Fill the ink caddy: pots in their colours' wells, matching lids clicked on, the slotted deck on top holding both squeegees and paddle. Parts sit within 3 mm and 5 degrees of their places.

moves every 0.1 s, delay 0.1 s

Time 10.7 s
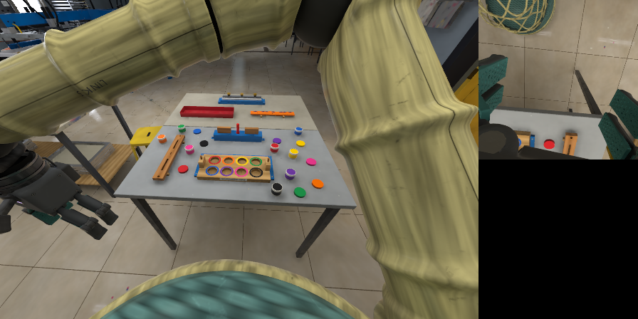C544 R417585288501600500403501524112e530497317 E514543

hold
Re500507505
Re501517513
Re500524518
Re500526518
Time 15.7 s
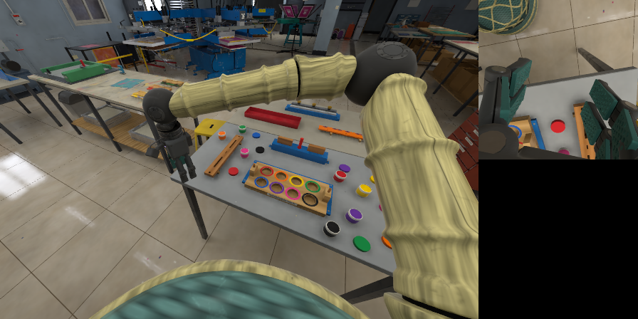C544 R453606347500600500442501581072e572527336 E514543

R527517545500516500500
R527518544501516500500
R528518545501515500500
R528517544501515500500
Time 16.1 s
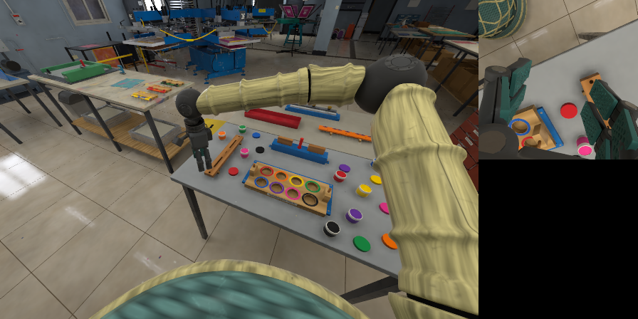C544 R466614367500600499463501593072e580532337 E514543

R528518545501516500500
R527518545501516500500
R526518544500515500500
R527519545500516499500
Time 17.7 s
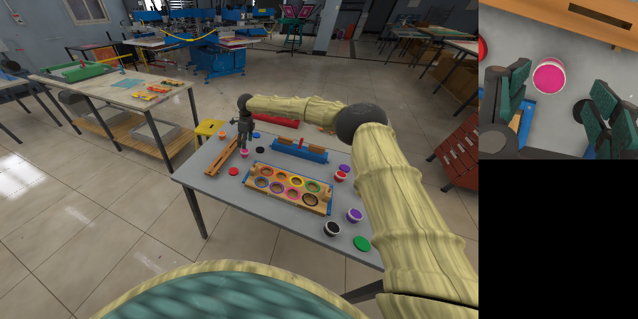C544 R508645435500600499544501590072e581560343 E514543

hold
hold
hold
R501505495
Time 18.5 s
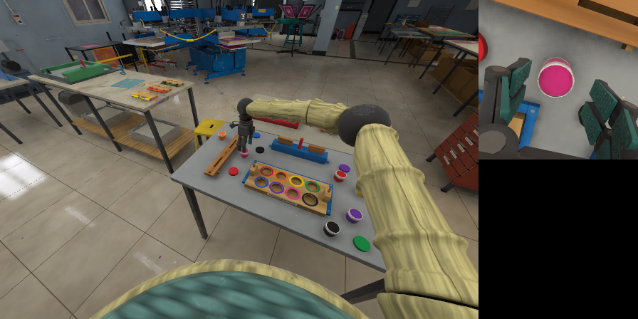C544 R508650432500600500544500590072e583560343 E514543

R500520498
R500518499
R500514500
R500507500
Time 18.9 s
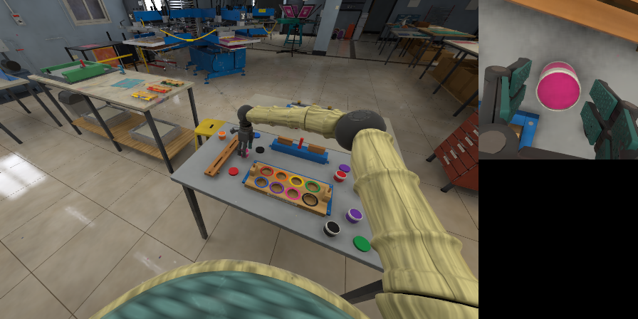C544 R508658431500600500544500590072e584565343 E514543

hold
hold
R500500500500500500472
hold
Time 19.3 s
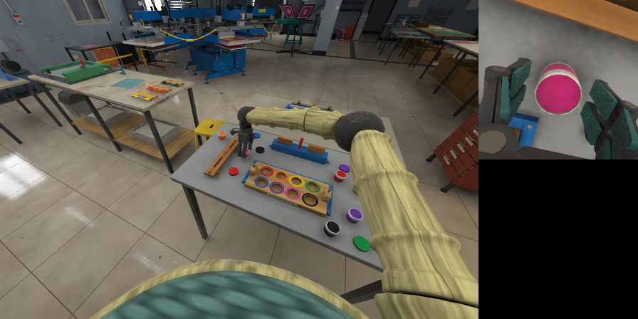C544 R509659431500600500544500590071e583566343 E514543

hold
hold
hold
R500499500500500500494
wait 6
R500484498500500500490
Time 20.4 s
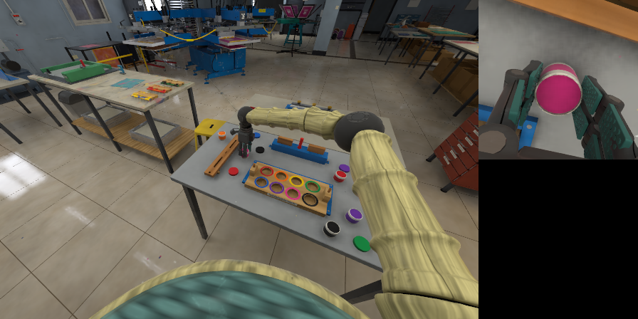C544 R509659431500600500544500590048e583566343 E514543

R502469496
R507458489
R513458481
R521462472
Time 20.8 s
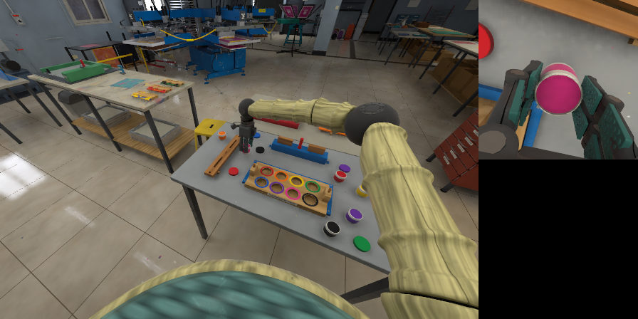C544 R511646428500600500544500590048e587559342 E514543

R527469465
R531476460
R532482457
R533488456
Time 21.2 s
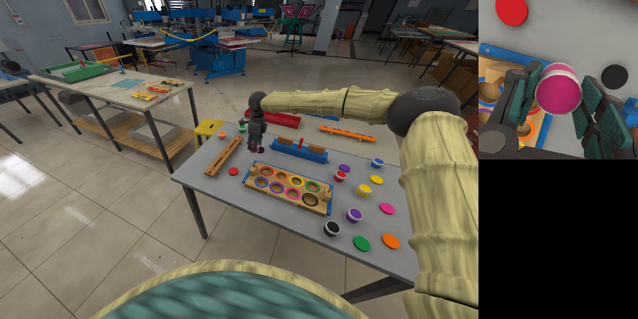C544 R522633413500600501544499590048e605546333 E514543

R534492455
R534496454
R534498454
R534501455
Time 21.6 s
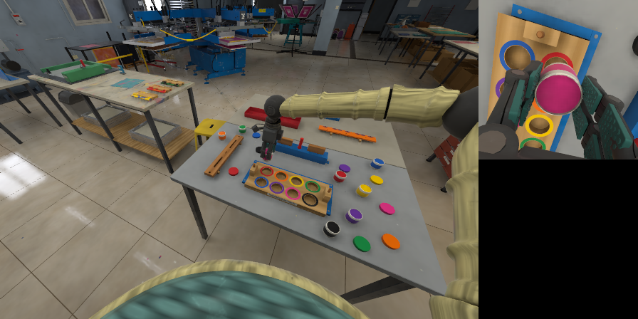C544 R536630394500600501544499590048e624539321 E514543

R534504455
R534507454
R533509455
R532512457
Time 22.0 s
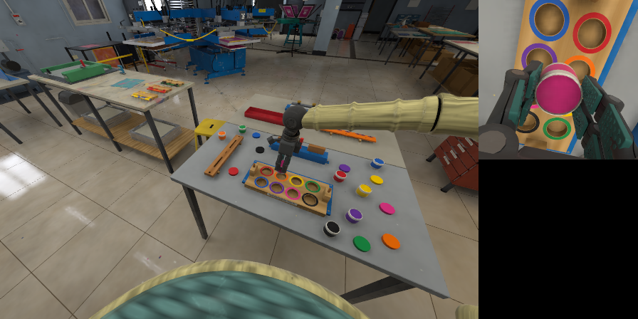C544 R551632375500600501544499590048e641537307 E514543

R530515460
R523517470e523510477
R514517480e515511486
R506510491
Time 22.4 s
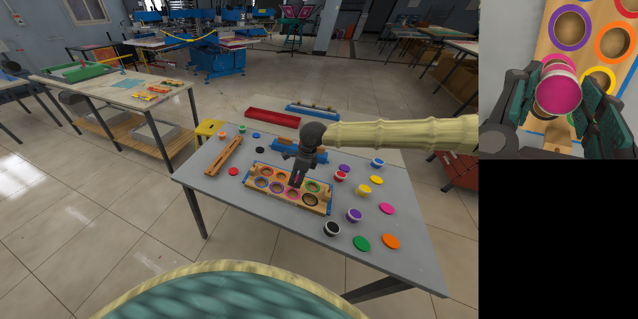C544 R562639360500600500544500590048e653540294 E514543

hold
hold
R499500500
hold
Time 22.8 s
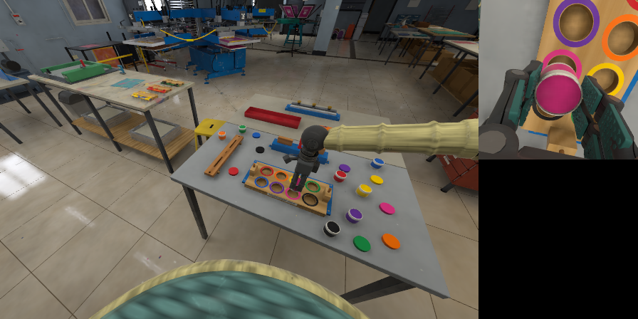C544 R563640358500600500544500590048e655541292 E514543

R500500500
R500500500
hold
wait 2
R500510502
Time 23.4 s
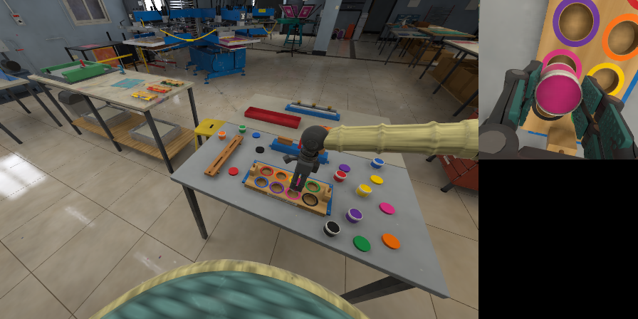C544 R563640358500600500544500590048e655541292 E514543

R501519503
R501524503
R501523502
R500521501
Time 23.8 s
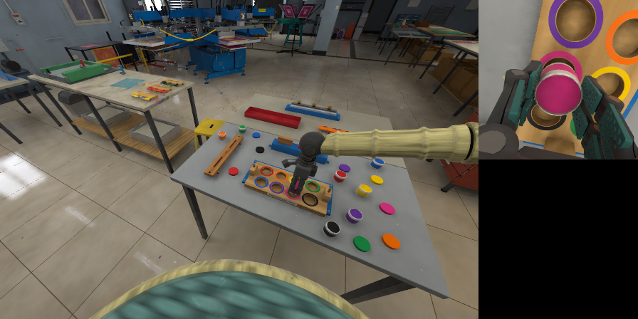C544 R564649359500600500544500590048e654544294 E514543

R499516500
R499513500
R500512500500500500513
R500507500
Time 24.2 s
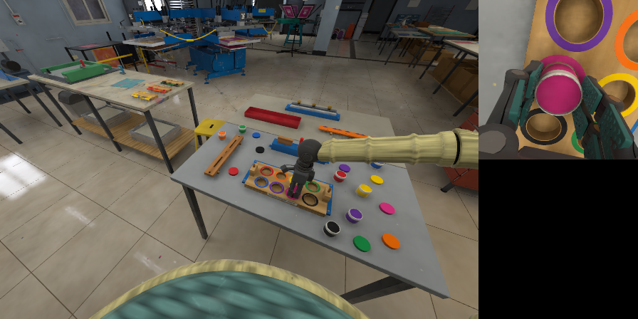C544 R564656360500600500544500590048e654548297 E514543

hold
hold
hold
hold
R500488500
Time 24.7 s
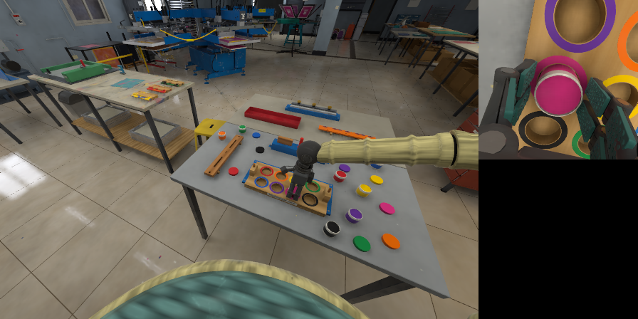C544 R564657360500600500544500590061e654549297 E514543

R500476499e503491493
R502473494e507490488
R507478487500500500511
R516484476
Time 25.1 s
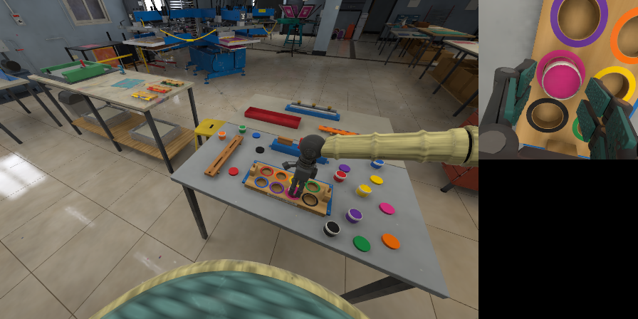C544 R565648358500600500544500590061e655546294 E514543

R523489465
R527493459
R528496457
R528500457e527509451
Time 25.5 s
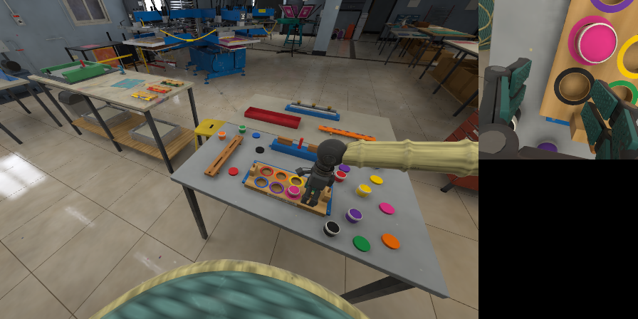C544 R575644343500600501544500590072e665544279 E514543

R528502457e525512449
R527504459499499499500e524513449
R526506461
R519507471
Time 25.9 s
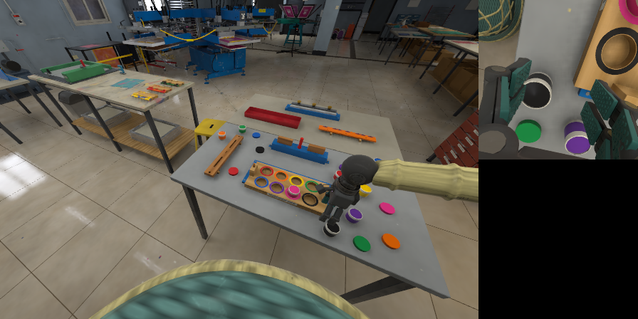C544 R587645325500600500543500590072e676548257 E514543

R512509480
R505506491
R501502497
R500500500500500500500
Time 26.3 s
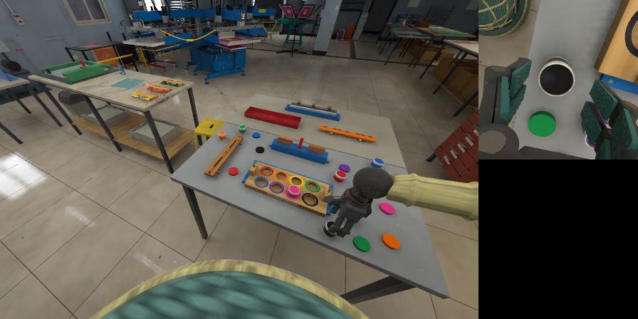C544 R591647318500600500543500590072e680553245 E514543

hold
R499501500
R499506499
R499512499
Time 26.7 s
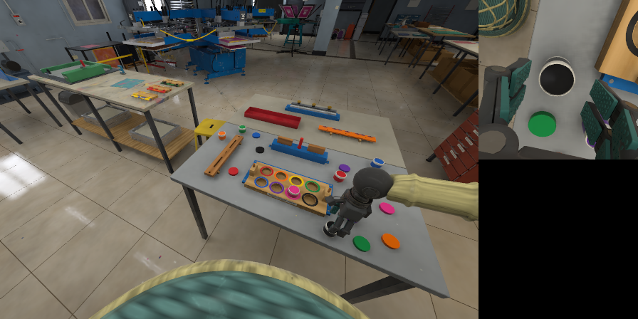C544 R591648318500600500543500590072e680553245 E514543

R499518499
R500520499
R500518500
R500513500
